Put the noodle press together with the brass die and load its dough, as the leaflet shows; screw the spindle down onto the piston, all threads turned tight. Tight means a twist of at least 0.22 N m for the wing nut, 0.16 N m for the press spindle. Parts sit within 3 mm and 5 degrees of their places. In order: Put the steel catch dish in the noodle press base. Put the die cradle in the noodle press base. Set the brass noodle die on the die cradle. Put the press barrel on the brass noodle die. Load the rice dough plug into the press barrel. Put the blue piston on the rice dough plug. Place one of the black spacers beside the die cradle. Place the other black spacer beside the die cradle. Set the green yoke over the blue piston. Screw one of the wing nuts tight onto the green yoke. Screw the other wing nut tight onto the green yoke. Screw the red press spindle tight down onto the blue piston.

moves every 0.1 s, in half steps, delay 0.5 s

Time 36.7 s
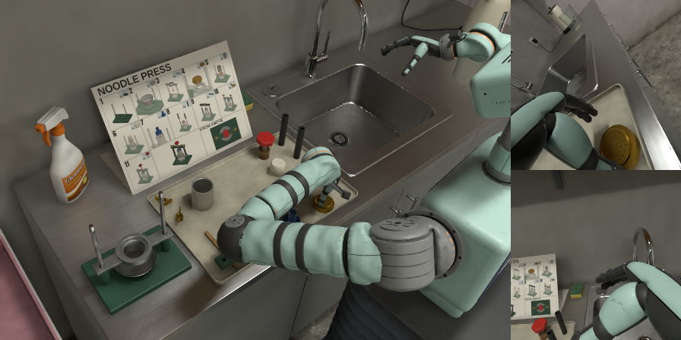C546 R607666512424560475466497594080t513490603i518589604m503590605e720659490 L571739461500600500450500413074t513504604i517417605m503417605e511692386

L497498496
hold
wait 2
L501510496t500499500i500501500m500501500
L499524496i500502500
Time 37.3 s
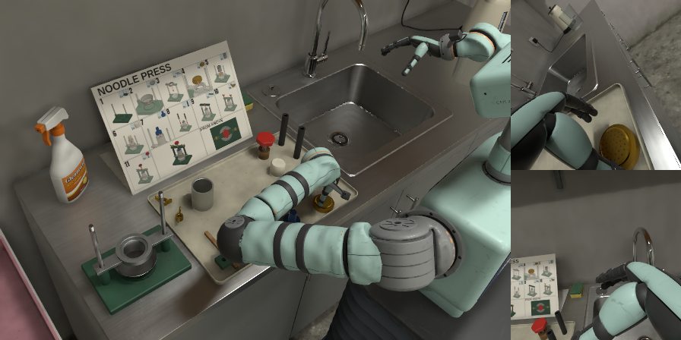C546 R607666512424560475466497594080t513490603i518589604m503590605e720659490 L571739461500600500450500413074t513504604i517417605m503417605e511693385

L499528496t500495501m500502500
L499524496t500499500
L500518498500500500500
L502512498
L502506498
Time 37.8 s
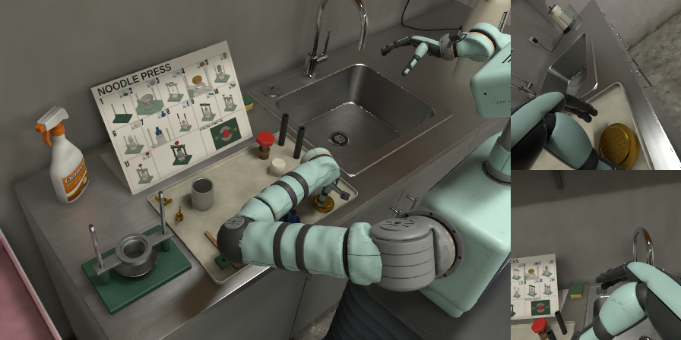C546 R607666512424560475466497594080t513490603i518589604m503590605e720659490 L571741461500600500450500413074t513504604i517417605m503417605e511693385

hold
hold
Lt500496500i500502500m500503500
Lt500491500i500508500m500509500
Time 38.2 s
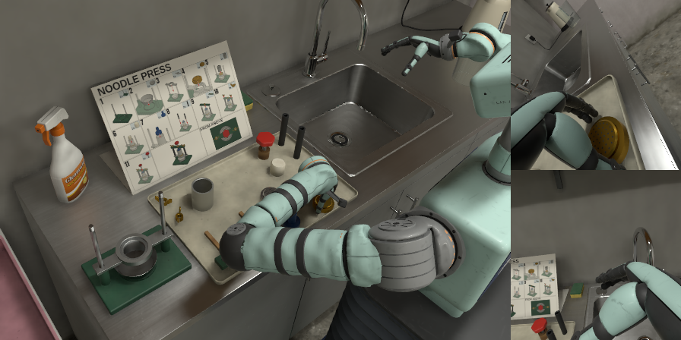C546 R607666512424560475466497594080t513490603i518589604m503590605e720659490 L570747461500600500450500413070t513501605i517419605m503419605e512697384

Lt500489500i500511500m500512500
Lt500495500i500510500m500505500
Lt500501500i500504500m500501500
Lt500494500i500501500m500502500
Lt500485500i500506500m500505500
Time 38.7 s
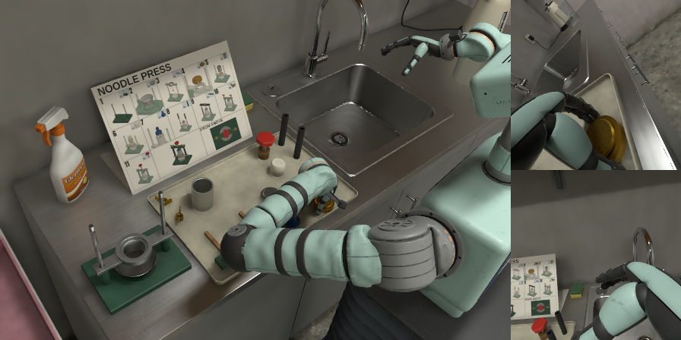C546 R607666512424560475466497594080t513490603i518589604m503590605e720659490 L571748461500600500450500413064t513499604i517422606m503422605e513697384

Lt501476498i500512499m500507499
Lt501476497i500513499m500508499
Lt502476497i500514499m500509499
hold
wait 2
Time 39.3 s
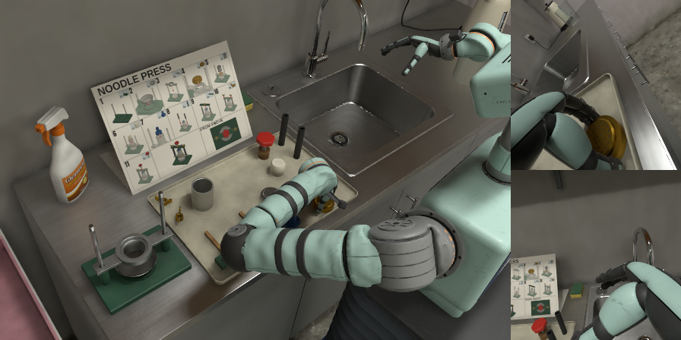C546 R607666512424560475466497594080t513490603i518589604m503590605e720659490 L571748461500600500450500413054t513494605i517428605m503428605e513697384

L499476496
L495454495
L481440488500494500500
L463432479500486500500
L441436469500480500500
L422444461500474498500
L415446456500470500500
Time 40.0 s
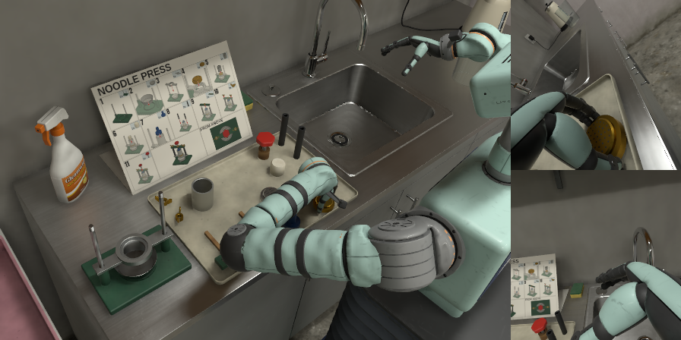C546 R607666512424560475466497594080t513490603i518589604m503590605e720659490 L570745461500600500450500413053t513493605i518428605m503428605e511694384

L415446454500470500500
L415446456498470500500
L413446457498470500500
L413446457500470500500
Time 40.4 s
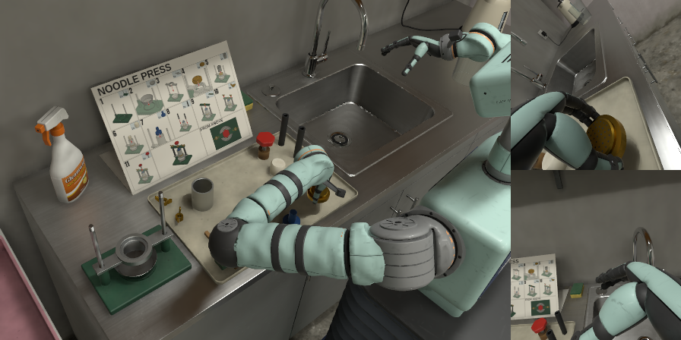C546 R607666512424560474466497594080t513490603i518589604m503590605e720659490 L560732456500600500461500408053t513493605i518428605m503428606e504684374

L413446457500470500500
L413446457498470500500
L413448457498470502500
L413448457500468502500
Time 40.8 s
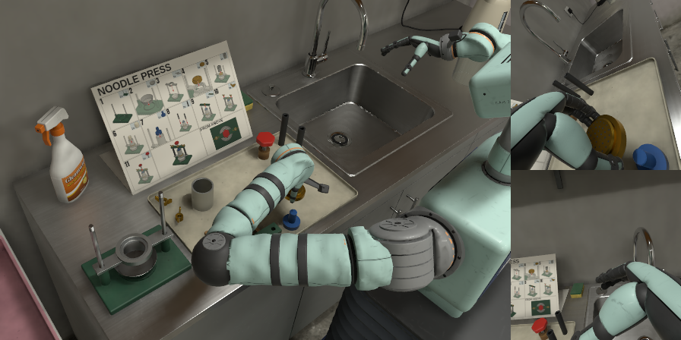C546 R607666512424560475466497594080t513490603i518589604m503590605e720659490 L543722448500600500481500402053t513493605i518428605m503428606e501675362

L415446456500468500500
L415446456500470500500
L418446458500470502500
L418446458498470502500t500477497i499514499m501509499
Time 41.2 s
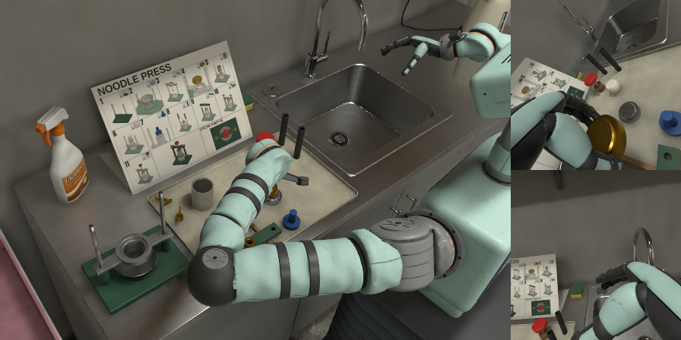C546 R607666512424560475466497594080t513490603i518589604m503590605e720659490 L522709438501600500506500400053t513493605i518428605m503428606e502660342

L416446458498470500500
L416446458500470500500
L415446456500470502500
L417446456498470502500
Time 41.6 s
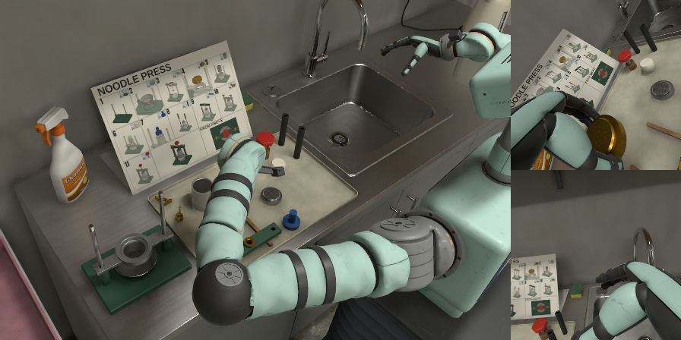C546 R607666512424560475466497594080t513490603i518589604m503590605e720659490 L505700430501600500527500404053t513493605i518428605m503428606e505653333

L418450458498470502500
L418460460500470502500
L422476461500472502500
L436504466498478502500
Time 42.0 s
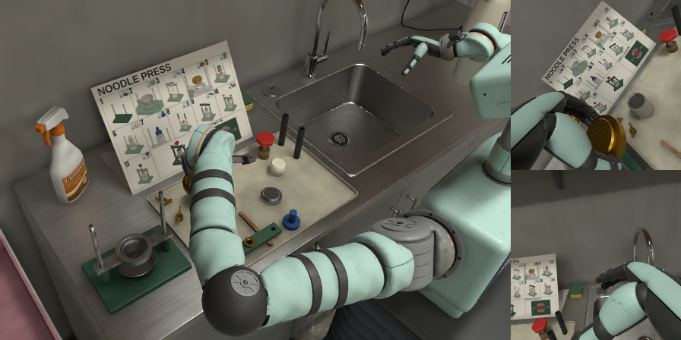C546 R607666512424560475466497594080t513490603i518589604m503590605e720659490 L483687420501600500551500414053t513493605i518428605m503428606e509646326

L452532475498482502500
L470562484500488502500
L484586491500494502500
L495600495
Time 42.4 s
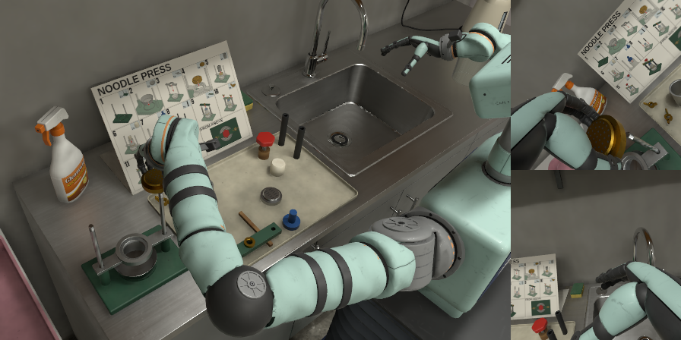C546 R607666512424560475466497594080t513490603i518589604m503590605e720659490 L464678410501600500569500428053t512493605i518428605m503428606e509645327

L502604498
L506602499500500500500
L506594501
L506574501
